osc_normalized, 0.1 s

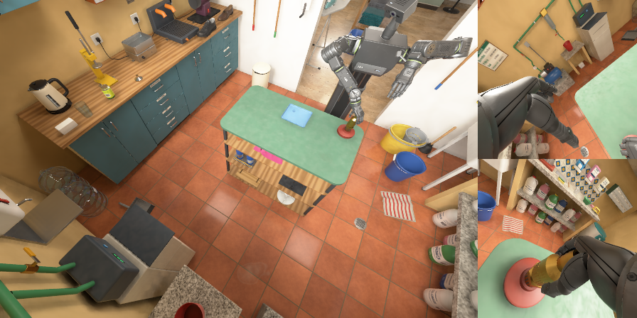R 474 4 1002, -1 -1 -100, 49 87 -2, 55, tips 12 5 104, 17 73 106, 4 73 106, -10 73 102, -23 74 92. L 590 33 1349, 0 0 -100, -99 17 0, 81, tips 13 10 103, 18 -89 104, 3 -90 105, -11 -90 102, -24 -88 86. Base. Camera 1669 -403 2045, -49 -19 -85, -36 93 0

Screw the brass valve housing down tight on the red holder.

[0.000, 0.002, 0.003, 0.004, 0.000, 0.136, -0.39, 0.000, 0.000, 0.000, 0.000, 0.000, 0.000, 0.000, 0.000, 0.000, 0.000, 0.000, 0.000, 0.000, 0.000, 0.000, -0.001, 0.004, 0.000, 0.000, 0.000, 0.000, -1.00, 0.000, 0.000, 0.000, 0.000, 0.000, 0.000, 0.000, 0.000, 0.000, 0.000, 0.000, 0.000, 0.000, 0.000, 0.000, 0.000, 0.000, 0.000]
